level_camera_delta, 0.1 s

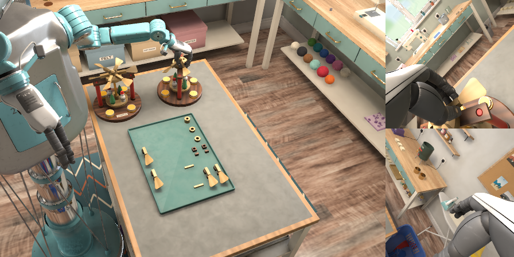R -266 593 500, 0 100 0, 71 0 -71, 96, tips 15 -12 123, 21 106 124, 4 106 125. L 2 1010 1339, 3 100 4, -94 4 -33, 8, tips 15 -35 124, 24 -58 126, 6 -58 125. Base. Camera 1208, 3 73 68, 100 -4 0

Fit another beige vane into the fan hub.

R500500500 L493500499501519501492t499493498i500503499m501504499 B500500500
